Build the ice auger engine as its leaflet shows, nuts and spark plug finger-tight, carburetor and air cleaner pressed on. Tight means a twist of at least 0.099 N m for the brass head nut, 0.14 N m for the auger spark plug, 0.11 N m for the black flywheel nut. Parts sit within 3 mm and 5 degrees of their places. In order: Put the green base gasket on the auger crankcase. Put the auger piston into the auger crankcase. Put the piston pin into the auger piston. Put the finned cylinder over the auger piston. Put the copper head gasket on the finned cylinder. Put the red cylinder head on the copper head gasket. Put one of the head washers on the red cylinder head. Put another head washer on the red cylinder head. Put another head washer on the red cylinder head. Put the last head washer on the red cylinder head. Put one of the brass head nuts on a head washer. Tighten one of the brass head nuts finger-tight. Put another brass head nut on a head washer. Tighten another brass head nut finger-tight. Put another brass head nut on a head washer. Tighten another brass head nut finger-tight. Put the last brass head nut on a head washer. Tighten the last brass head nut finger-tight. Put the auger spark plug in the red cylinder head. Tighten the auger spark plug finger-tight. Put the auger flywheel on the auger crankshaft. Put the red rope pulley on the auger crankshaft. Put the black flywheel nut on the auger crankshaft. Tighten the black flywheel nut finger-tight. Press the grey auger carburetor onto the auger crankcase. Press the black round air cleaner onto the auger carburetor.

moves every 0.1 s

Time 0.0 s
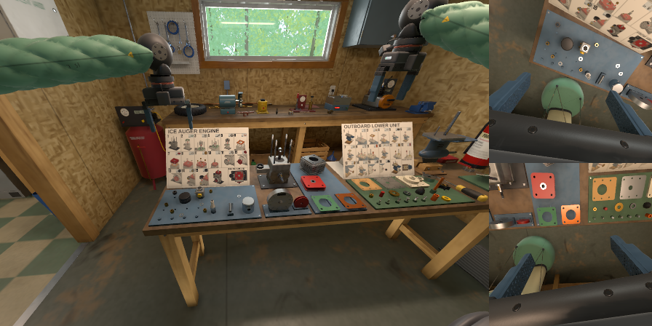C530 R616521393500600500596500527110e677522298 L438544385500600500596500527110e347507298

R499498498 L499499498
B499497498
B497488492
B494477485
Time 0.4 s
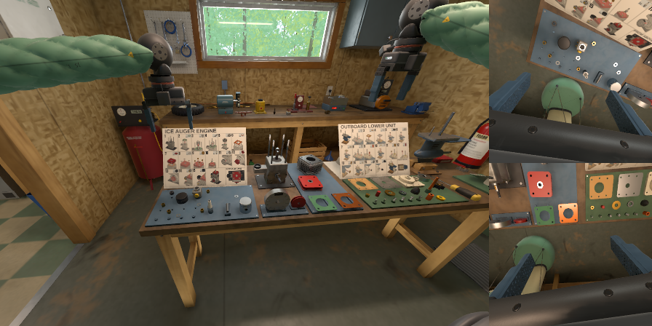C530 R617521393500600500596500527110e678523299 L438544385500600500596500527110e347507297

B492467479
L505497499 B490460474
B488456471
B488454469
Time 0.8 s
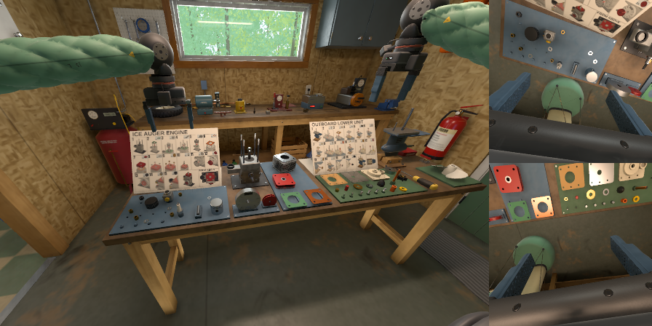C530 R617522393500600500596500527110e678523297 L438544385500600500596500527110e348506298

B489457472
B490462475
B492471481
B496483488
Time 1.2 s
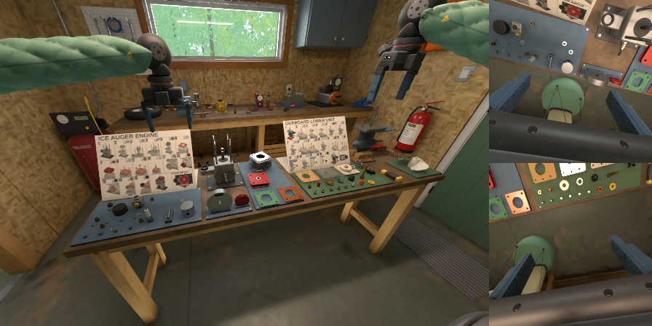C530 R615522393499600500596501527110e674522299 L437544385499600500596501527110e344507297

hold
hold
R498498499
hold
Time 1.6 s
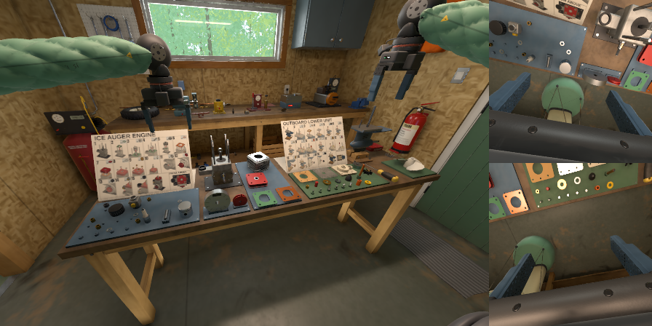C530 R616521393500600500596500527110e678522298 L437544385500600500596500527110e347507298

hold
R495506498 L501508495
R483513498e497505510 L496520492
R472522498e497512514 L493533488
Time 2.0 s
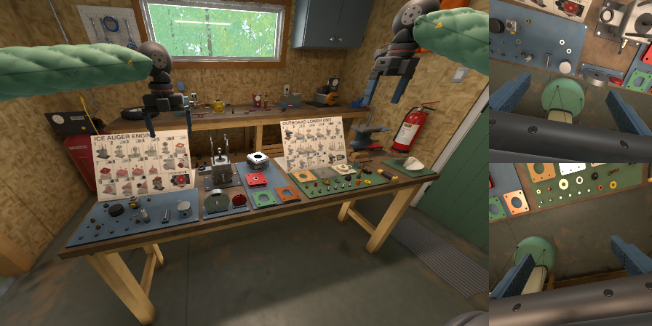C530 R611526393500600500596500527110e677524299 L437550383499600500596501527110e345509297

R466529498e497510513 L494541485500500500460
R463535497 L495548482500500500460
R463536496500500500497 L496549481500500500460
R462537496 L496551481500501500500e488525497
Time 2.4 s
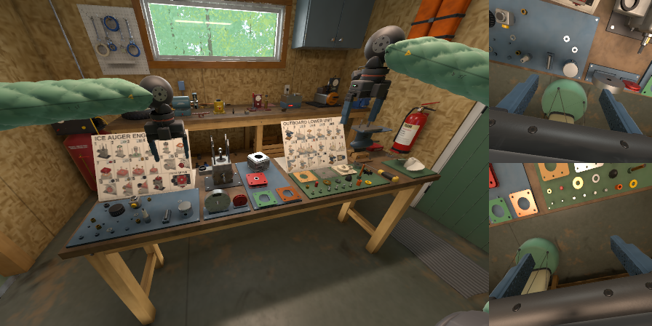C530 R597541392501600500596500526108e676528303 L435571376499600500596501527078e339518295

R461537497 L495551481500501500479e490522497
R460538497 L495551481
R460538497e489490516 L495550482
R460538498e488490518 L495544484
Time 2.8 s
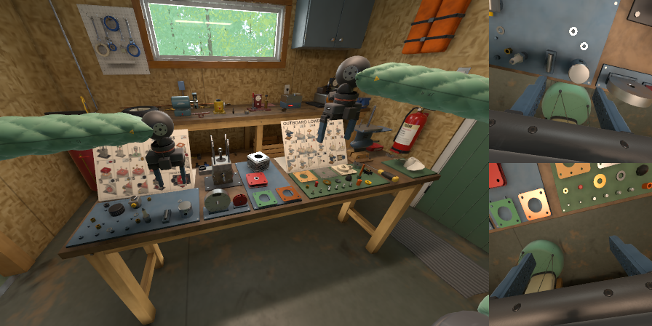C530 R580558391501600500596499527107e673525308 L434593369499600500597501526068e334527292

R461536498501501501500e486489520 L496535486
R461537497e483489523 L498526489
R461537497e481489525 L498518492
R461537497e478490528 L498508496
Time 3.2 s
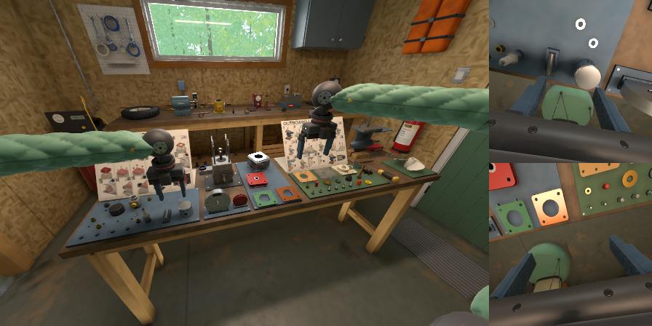C530 R564575391500600500597500526107e668521316 L433603365499600500597501526068e332533291

R460538497e476489530
R460537497e473490532
R462536498e472492532
R461538497e468493535
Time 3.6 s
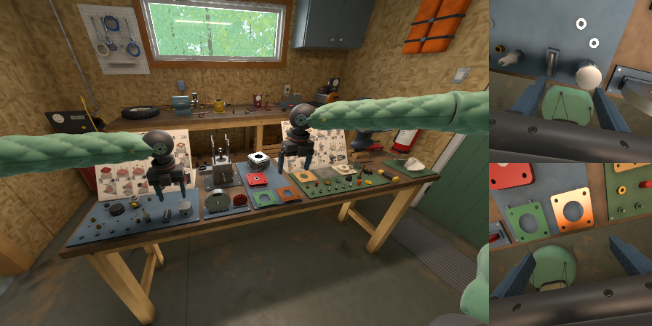C530 R547591390500600500597500526107e658517328 L433604365499600500597501526068e332533291

R461538497e466495536
R461536498e464497536
R463535498
R467531497e470514532
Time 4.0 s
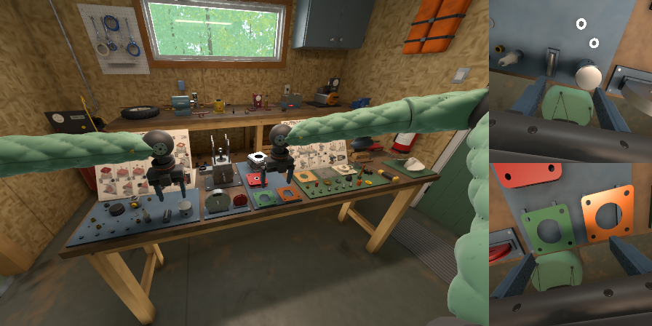C530 R531608389500600500597500526107e644516341 L433604365499600500597501526068e332533290

R472525497e476519528
R479519498
R486512499
R493505499
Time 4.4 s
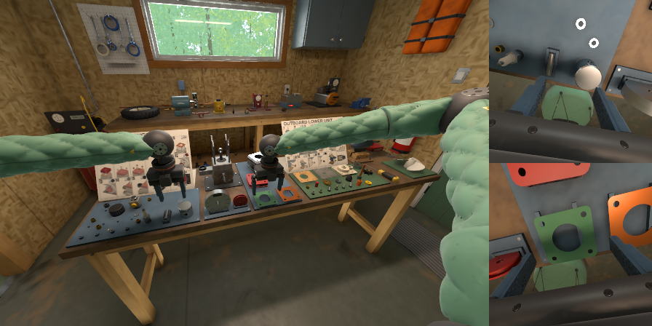C530 R523616389500600500597500526107e637521349 L433604365499600500597501526068e332533290

R497500499
hold
hold
R500499499500501500500 L500499499
hold
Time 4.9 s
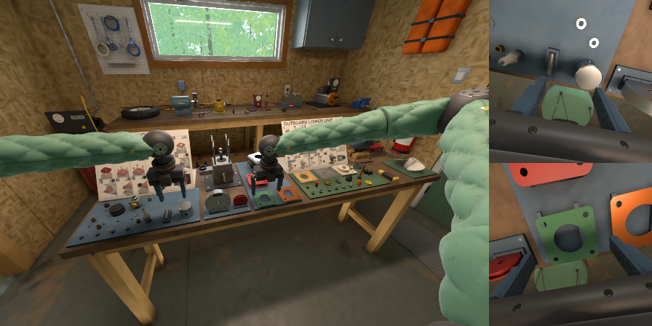C530 R523616389500600500597500525107e637521349 L433604365499600500597501526068e332533291

hold
L500498498
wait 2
L500498499
hold
R499502499
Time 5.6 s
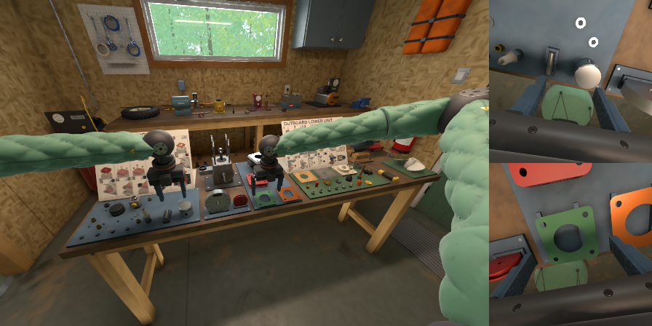C530 R523616389500600500597500525107e637521349 L433604365499600500597501526068e333533291

R499511500500499500500
R498518501
R499519501500499500500e494521510
R499515500e498524508
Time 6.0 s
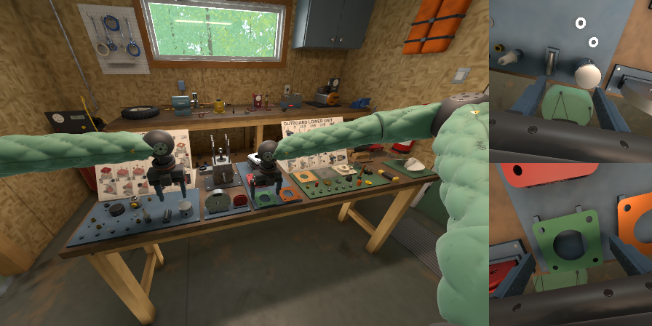C530 R523623389500600500597500526107e636525351 L433603365499600500597501526068e333533291

R500510499e498517506
R500504499
hold
R499499498
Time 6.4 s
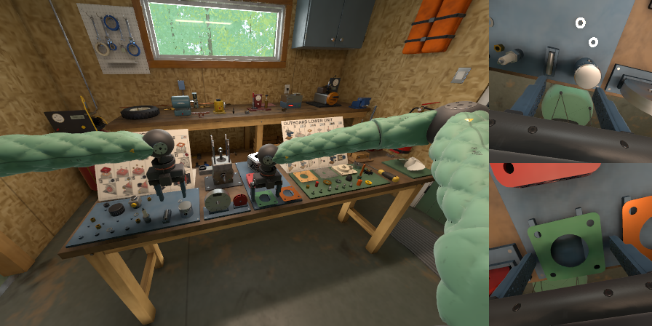C530 R523626389500600500597500526107e637529352 L433603365499600500597501526068e332533290

R499498499500500500480
hold
hold
hold
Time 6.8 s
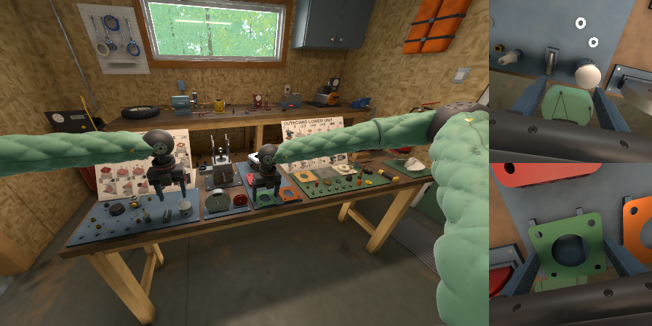C530 R523626389500600500597500526091e637529352 L433603365499600500597501526068e333533291

hold
R500499498500500500494
hold
R499498499
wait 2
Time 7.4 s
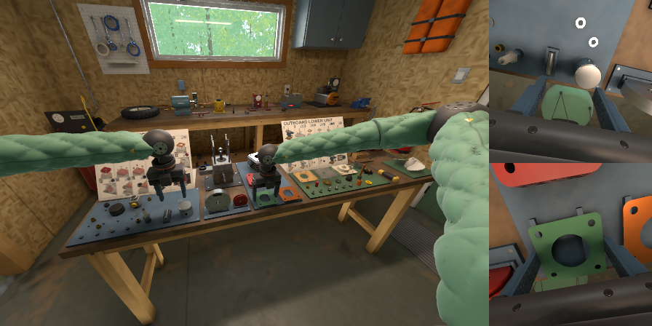C530 R523626389500600500597500526091e636529352 L433603365499600500597501526068e333533291

hold
R500498498
R501497498
hold
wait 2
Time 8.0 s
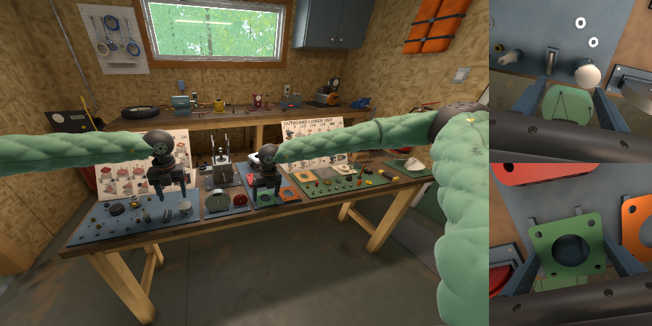C530 R523625389500600500597500526091e637529352 L433603365499600500597501526068e332533291

R499489498
R499477499
R498462500
R497452500e497482497
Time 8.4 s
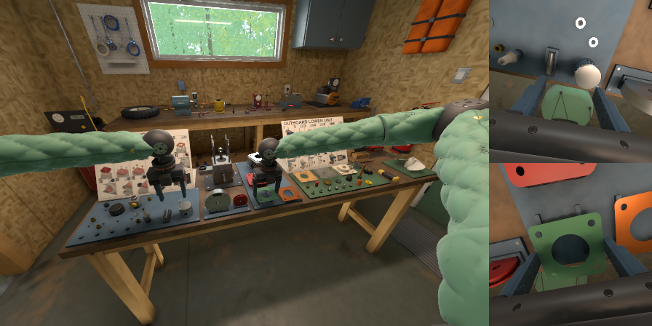C530 R523617389499600500597501526091e638526350 L433603365499600500597501526068e332533290

R495447501e496479497
R493444504e492479499
R490446506e489481502
R487447508e485480504
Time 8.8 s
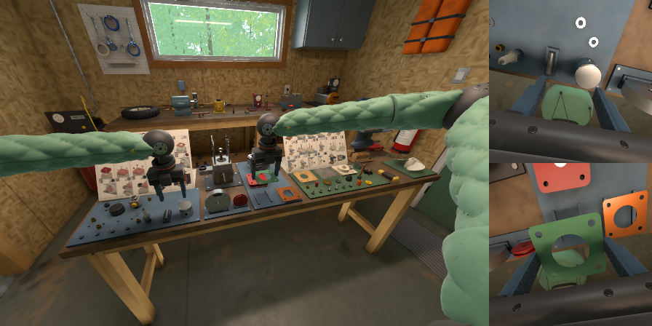C530 R520594391499600500597501526091e637517348 L433603365499600500597501526068e332533291

R483449510e479479507
R480451513e475480509
R474454516e469480513
R470458519e463482516
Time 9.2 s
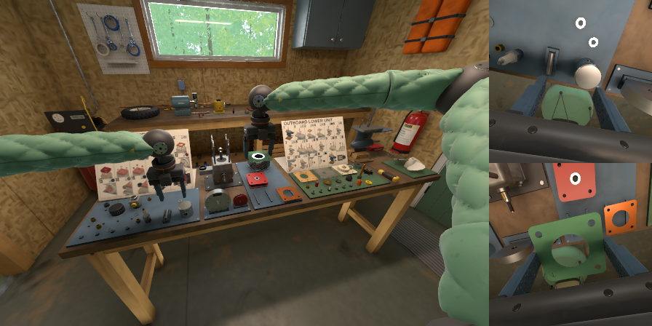C530 R512574397500600500597500526091e629507350 L433603365499600500597501526068e332533291

R465466523e457484519
R462471526501500500500e454487520
R458478528e450491522
R458486527e449496522
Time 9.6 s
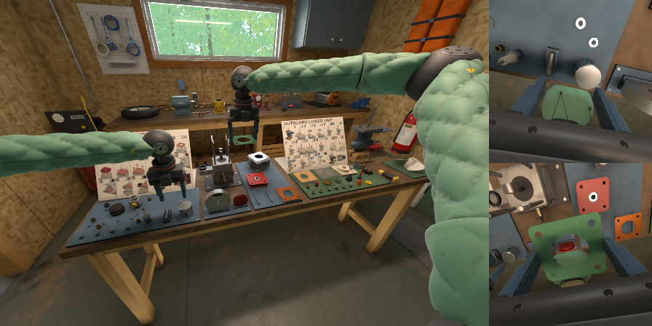C530 R496562408500600500597500526091e612501356 L433603365499600500597501526068e333533291

R456494529e446501523
R458499529e446504522
R464504525e453507518
R471506520
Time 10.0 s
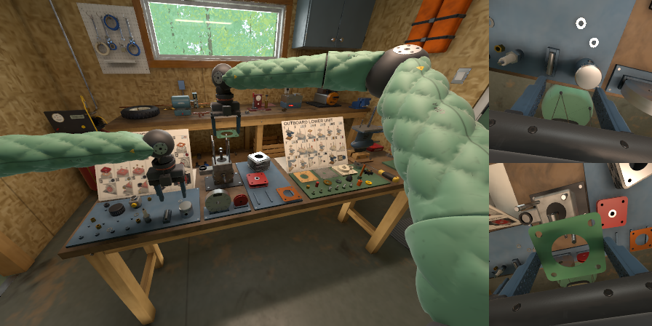C530 R478561420500600500596500526091e592500363 L434603365499600500597501526068e333533290

R479506514
R487503509
R495502504
hold
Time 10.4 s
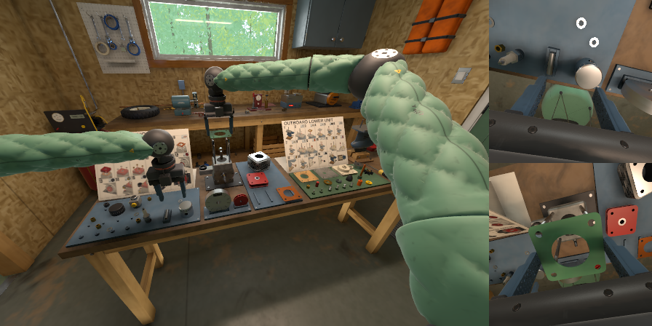C530 R472563425500600500596500526091e585501366 L434603364499600500597501526068e333533290

hold
hold
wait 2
R502499499
hold
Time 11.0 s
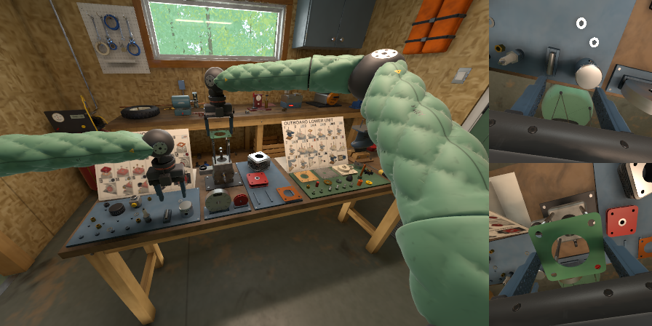C530 R472563425500600500596500526091e585501366 L434603364499600500597501526068e333533290

hold
R501498499
hold
R501499500
R500503500
R499507500499500500500
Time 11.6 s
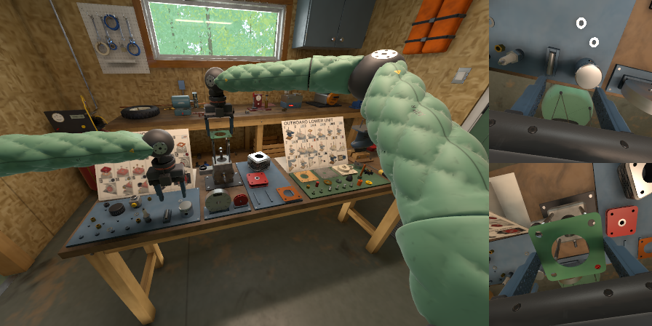C530 R472564425500600500596500526091e585502366 L434603364499600500597501526068e333533290

R499509500
R500509500
R501510499
R501512498
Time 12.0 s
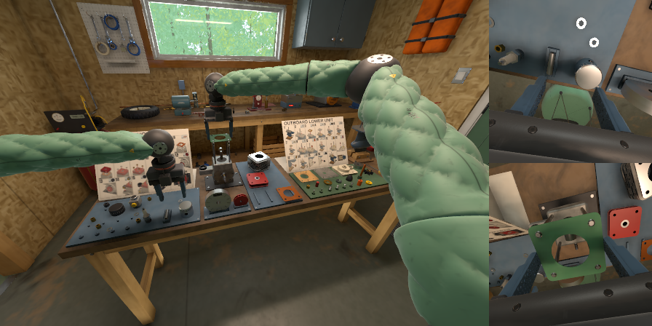C530 R471568425500600499596500526091e584504367 L434603364499600500597501526068e333533290

R501519499e493511506
R501525499e493513507
R501528499e492517509
R502530499e494519509
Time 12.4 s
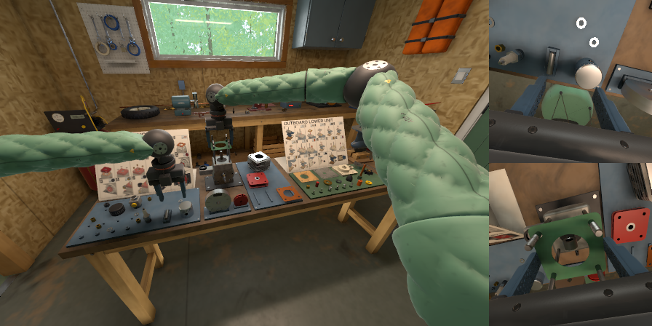C530 R471579425500600499596500526091e584508369 L434603364499600500597501526068e333533290

R501530499e493518508 L501499499
R501527499
R501525498
R501519499
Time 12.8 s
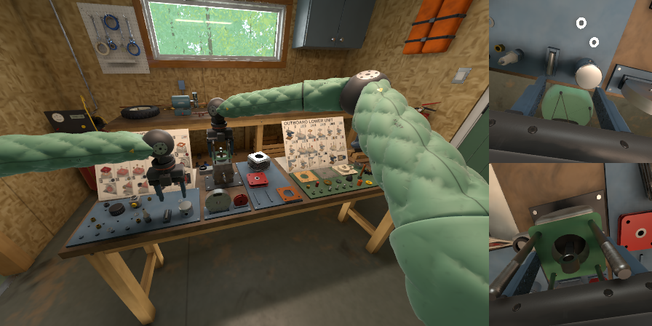C530 R471591425500600499597500526091e584513370 L434603364499600500597501526068e333533290

R501512499
R501507499
hold
R501500499
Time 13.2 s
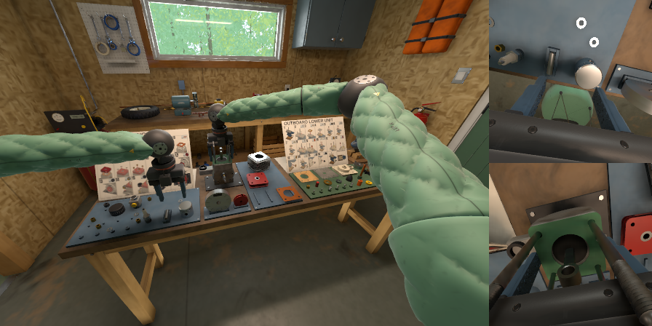C530 R471596425500600499597500526091e584515371 L434603364499600500597501526068e333533290

hold
hold
L506504501
L513511503501500499500
L518517505
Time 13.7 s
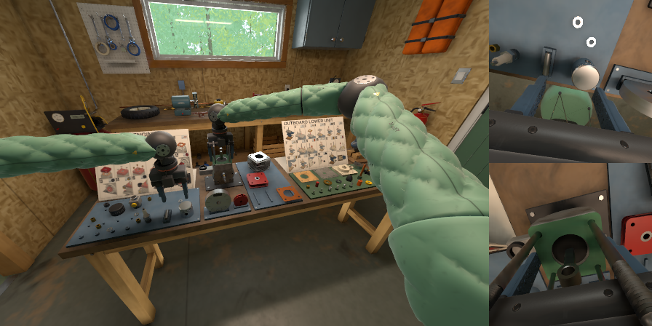C530 R471596425500600499597500526091e584515371 L435605365500600500597500526068e334534292

L519520506
L514522504
L507523501e508513512
L501519499
